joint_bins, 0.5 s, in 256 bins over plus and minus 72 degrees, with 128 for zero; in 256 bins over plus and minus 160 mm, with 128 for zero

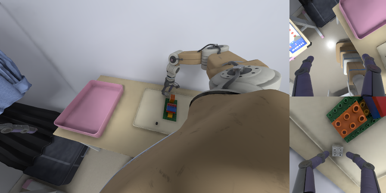R joints 57 69 -79 70 -66 -4 9, 321 -564 783, 0 0 -100, 17 99 0, 44, tips 0 -31 146, 0 30 147. L joints 125 21 -108 94 -83 32 -109, 400 194 1090, 0 0 -100, 0 -100 0, 126, tips 0 75 146, 0 -74 147. Torso joints 526. Base. Head -45 51. Camera 73 -56 1390, 44 -44 -78, -71 -71 0

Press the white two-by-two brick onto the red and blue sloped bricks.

125 126 127 124 132 129 127 52 128 136 128 128 121 128 128 128 128 128 128 128 128 255 128 128 128 128 128 128 128 128 128 128 128 128
